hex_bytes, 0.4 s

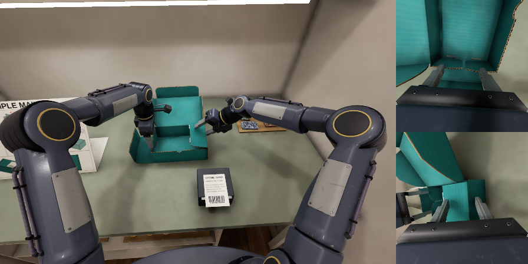R 21 555 550, -65 73 22, 75 66 5, 58. L -198 566 514, 0 100 1, 8 1 -100, 79. Base. Head -4 46. Camera 1505, 0 72 69, 100 0 0

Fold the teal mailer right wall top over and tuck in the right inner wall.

7F487F89B473A1A69892D8038017FF80080080046E800800800800800
